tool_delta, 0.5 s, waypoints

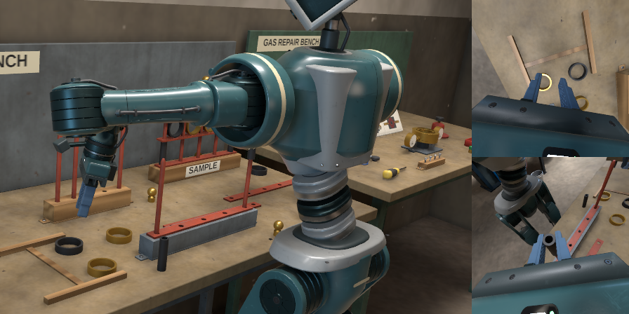R 100 439 1662, 3 56 -82, -100 0 -4, 20. L -271 549 1310, -20 98 -6, -30 0 95, 34. Base. Camera 700, 3 29 96, 99 -12 0

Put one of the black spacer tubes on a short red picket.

R419500556500500500480 L500500500 B500500500
